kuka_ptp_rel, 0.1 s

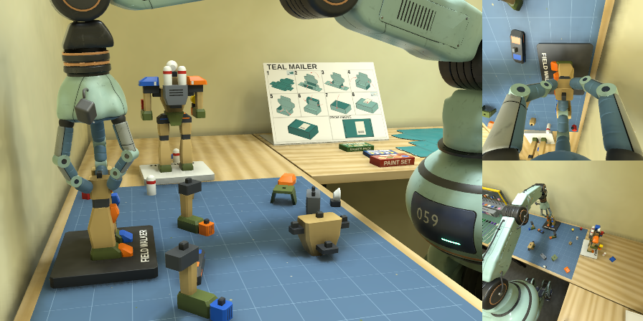R joints 6 57 34 -2 82 39, 655 -77 916, -5 -4 -100, 71 -70 -1, 26, tips 0 -18 145, 19 11 145, -20 13 146. Torso joints 236. Base. Camera 776 585 1099, -45 -86 -23, -89 46 0

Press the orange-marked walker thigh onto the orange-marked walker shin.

GRIP(29.2)
SET_thumb({thumb_x 0.0, thumb_y -2.6, thumb_z 0.3})
SET_index({index_x 1.3, index_y 2.0, index_z 0.2})
SET_middle({middle_x -1.3, middle_y 2.0, middle_z 0.2})
